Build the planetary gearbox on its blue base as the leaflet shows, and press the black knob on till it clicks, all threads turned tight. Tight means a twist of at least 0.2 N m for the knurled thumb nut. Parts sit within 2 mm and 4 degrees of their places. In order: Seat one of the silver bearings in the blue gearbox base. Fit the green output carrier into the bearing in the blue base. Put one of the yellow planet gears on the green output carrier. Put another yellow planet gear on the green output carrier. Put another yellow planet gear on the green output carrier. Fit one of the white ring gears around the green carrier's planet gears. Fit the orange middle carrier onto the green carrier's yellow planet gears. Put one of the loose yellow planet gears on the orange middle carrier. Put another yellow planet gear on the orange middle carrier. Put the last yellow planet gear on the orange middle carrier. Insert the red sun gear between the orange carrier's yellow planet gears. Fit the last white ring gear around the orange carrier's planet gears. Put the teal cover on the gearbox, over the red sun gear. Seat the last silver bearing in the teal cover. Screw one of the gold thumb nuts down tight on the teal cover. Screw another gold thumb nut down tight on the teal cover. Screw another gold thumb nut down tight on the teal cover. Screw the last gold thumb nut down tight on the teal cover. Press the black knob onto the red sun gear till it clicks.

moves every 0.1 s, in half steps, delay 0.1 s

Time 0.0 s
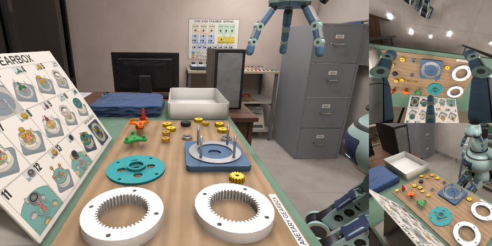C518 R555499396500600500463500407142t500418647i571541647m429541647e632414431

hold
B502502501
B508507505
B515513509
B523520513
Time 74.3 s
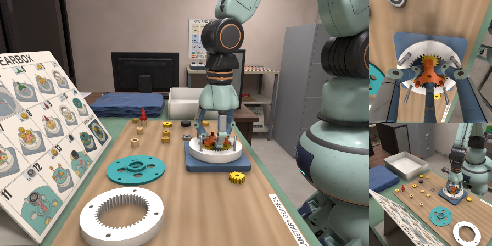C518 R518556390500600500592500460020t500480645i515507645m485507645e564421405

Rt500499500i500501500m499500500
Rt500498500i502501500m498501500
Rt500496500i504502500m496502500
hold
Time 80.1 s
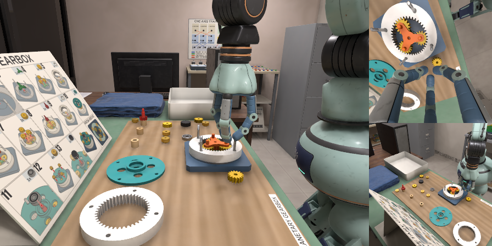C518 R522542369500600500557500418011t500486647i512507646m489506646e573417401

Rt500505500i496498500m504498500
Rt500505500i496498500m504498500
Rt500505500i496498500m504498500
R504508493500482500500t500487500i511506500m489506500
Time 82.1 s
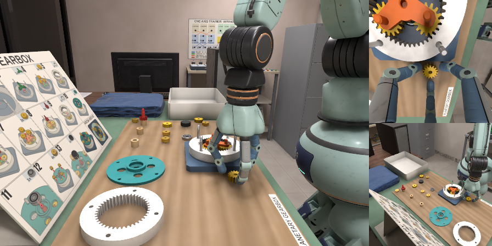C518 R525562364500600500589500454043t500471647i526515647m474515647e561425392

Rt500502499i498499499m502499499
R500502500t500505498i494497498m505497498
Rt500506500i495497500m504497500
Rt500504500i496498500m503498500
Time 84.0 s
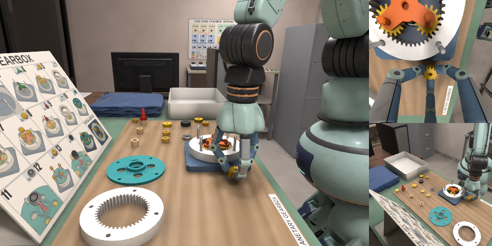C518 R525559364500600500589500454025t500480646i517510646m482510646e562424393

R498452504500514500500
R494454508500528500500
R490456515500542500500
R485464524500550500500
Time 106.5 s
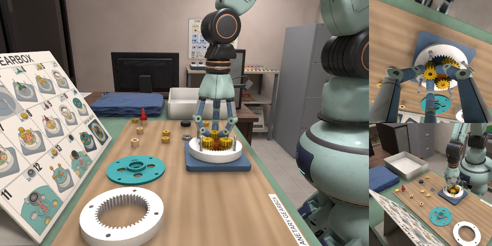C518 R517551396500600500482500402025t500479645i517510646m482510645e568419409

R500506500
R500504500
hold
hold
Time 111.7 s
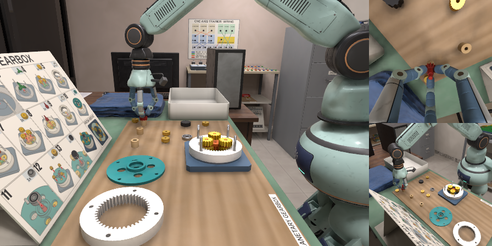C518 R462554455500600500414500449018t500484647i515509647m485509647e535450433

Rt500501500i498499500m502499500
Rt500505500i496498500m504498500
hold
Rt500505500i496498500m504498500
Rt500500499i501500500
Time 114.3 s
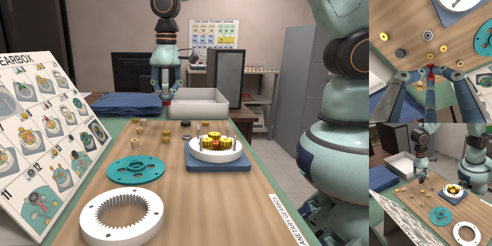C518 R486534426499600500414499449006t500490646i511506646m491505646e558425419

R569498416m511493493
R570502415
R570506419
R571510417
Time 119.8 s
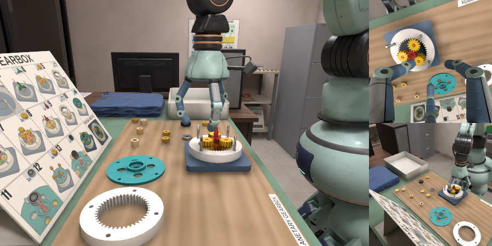C518 R505537374499600499436499423088t500447647i544526647m456526647e567420402

R432510414500452500500
R430514414499450502500
R430518414499448502500
R432522414499450502500
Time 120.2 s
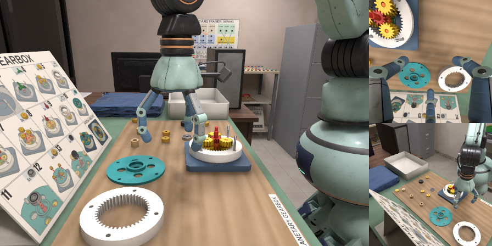C518 R492539357500600499464499407100t500442647i550529646m450529647e557427394

R433528417499452502500
R434536420501456503500
R436542423501460503500
R454546442499468502500
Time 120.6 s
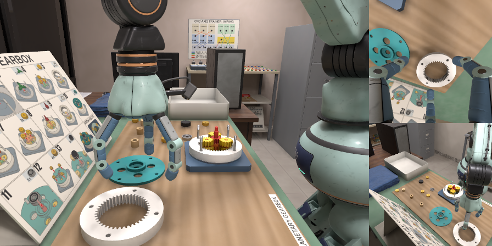C518 R478546339500600500498500400100t500442647i550529646m450529646e545441382

R474548468499478502500
R488534489499488502500
hold
R500502500
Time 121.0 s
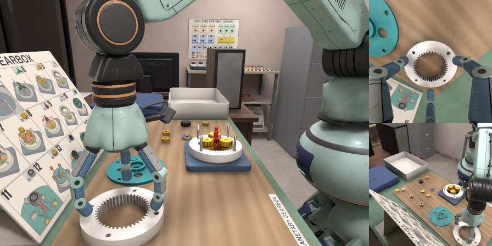C518 R473554333500600500513500401100t500442647i550529646m450529646e538453375

hold
hold
Rt500498501i502501501m498501501
Rt500491501i508504501m492505501
Rt500485501i515509501m485509501
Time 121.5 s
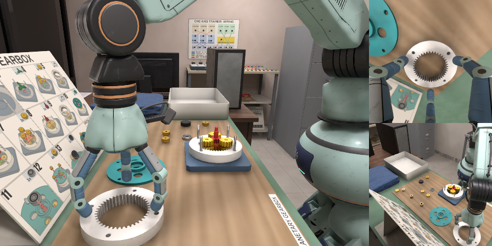C518 R473554333500600500513500401103t500441647i551530647m449530647e538453375

Rt500481500i518510500m482510500
Rt500487499i514508499m486508499
Rt500490498
hold
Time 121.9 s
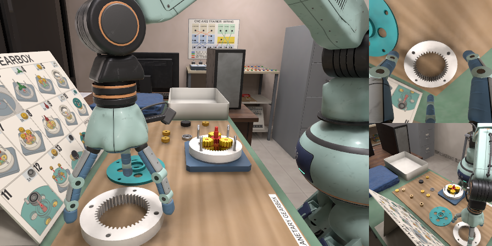C518 R473554333500600500513500401142t500421648i570540647m430541647e538453375

Rt500497499
hold
R498506499
R497514496
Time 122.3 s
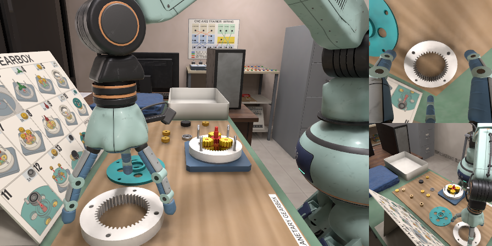C518 R473554333500600500513500401142t500417646i571541647m429541647e538453375

R497520496
R498522499
R500522500
R502522501t500503500i498499500m502499500
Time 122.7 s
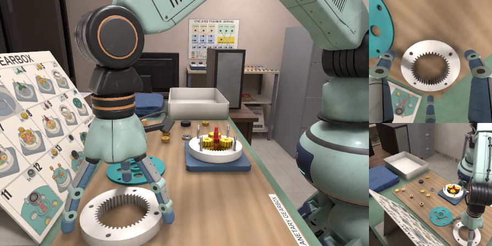C518 R472558332500600500513500401142t500417646i571541647m429541647e537455374

R502518501t500506500i496498500m505497500
R500512500t500506500i496498500
Rt500504500i496498500m504498500
Rt500503501i496497501m504498501
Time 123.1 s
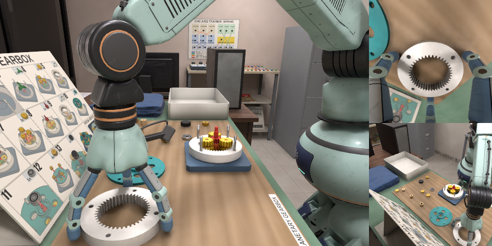C518 R472562332500600500513500401138t500423646i567539647m434538647e536457374

R500500500t500499500i499500500m500500499
Rt500510500i491495500m509495500
Ri491495499m509495499
Rt500510500i491495500m499500500
Rt500502501i495497502m506496502
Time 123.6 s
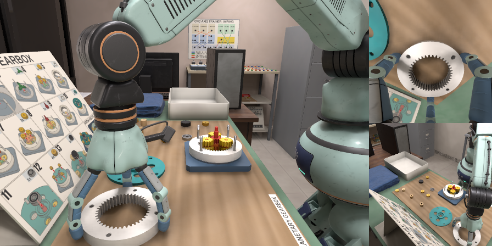C518 R472562332500600500513500401128t500429646i562536646m437537646e536457374

Rt500509503i486491504m517490504
Rt500515503i477485503m528484502
Rt500517503
Ri476487502m524486502
hold
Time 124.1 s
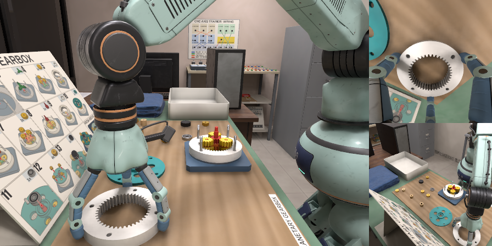C518 R472562332500600500513500401126t500428647i562535647m439535647e536457374

hold
R500492500
R500480500
R503460506498504499500
R512444515500510500500
R530434538500514500500
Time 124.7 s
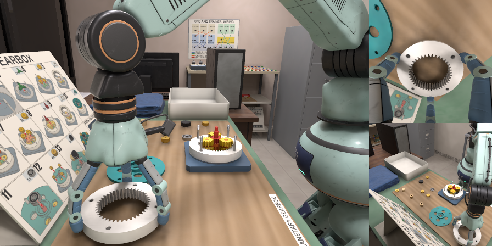C518 R473557333500600500512500401126t500428647i561535647m439535647e537455375

R548436559500518500500
R558444574500522500500
R563454578501524498500
R565464582501526498500
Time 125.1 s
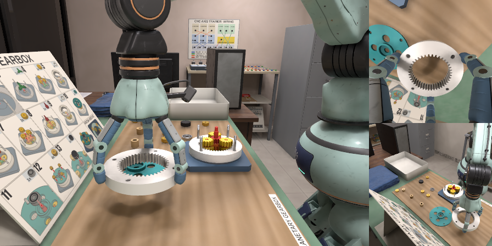C518 R482544344499600499498499400126t500428647i561535647m439535647e546439384

R566472585501528498500
R568476586501528498500
R568480586501526498500
R568486586501526498500
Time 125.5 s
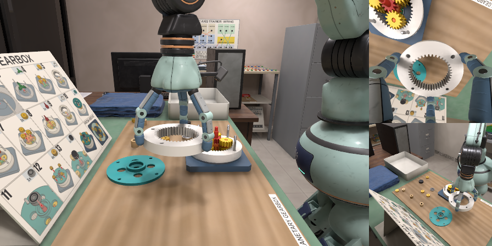C518 R496538362499600499478499402126t500428647i561535647m439535647e559425395

R568492586501524498500
R567498583502522496500
R563506578502520496500
R546518558501516498500
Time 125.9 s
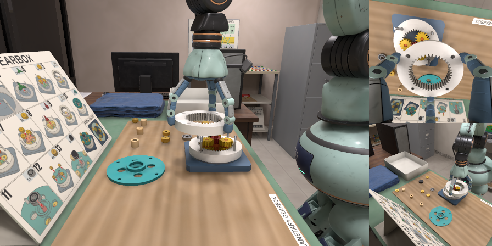C518 R510536380499600499461499408126t500428647i561535647m439535647e572417405

R527524535503510499500
R513518514503504499500
R504506505
hold
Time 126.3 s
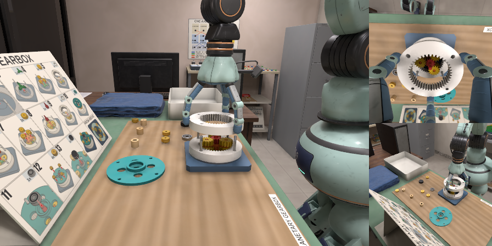C518 R517540389500600500454500411126t500428647i561535647m439535647e575416408

hold
hold
R500502500500502500500
R500504500
R500506500
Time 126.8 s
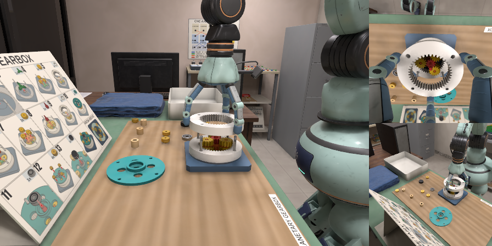C518 R517541389500600500453500412126t500428647i561535647m439535647e575416408

R500508500
R500510500
R500510500
R500510500
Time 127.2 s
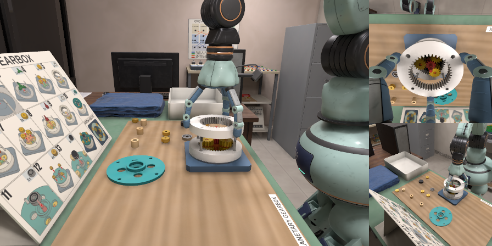C518 R517543389500600500453500412126t500428647i561535647m439535647e573416408

R502510501
R502510501
R500510500
R500512500i475488502m523485502
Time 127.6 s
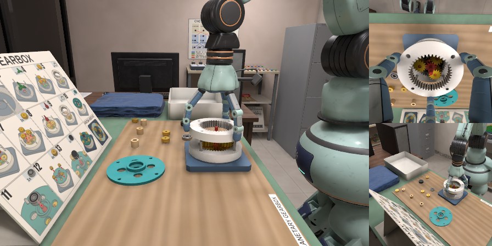C518 R517545389500600500453500412126t500429647i561535647m439535647e572417407

R500510500
R500510500
R502510501
R502510501
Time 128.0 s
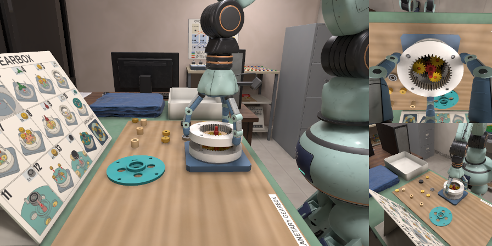C518 R517548389500600500453500412126t500429647i561535647m439535647e570418407

R500510500
R500510500
R500510500
R502510501
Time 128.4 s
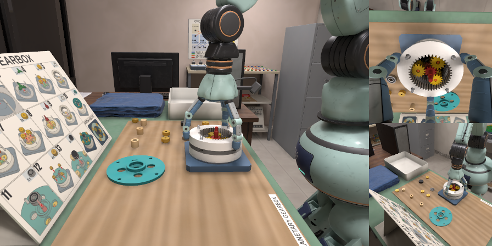C518 R517550389500600500453500412126t500429647i561535647m438535647e567419406

R502510501
R500508500
R499506502
R500504500
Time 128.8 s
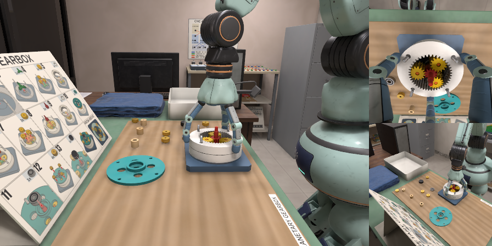C518 R517552389500600500453500412126t500429647i561535647m438535647e566420406

R502506501
R500500500500500500500
R500498500i476486502
hold
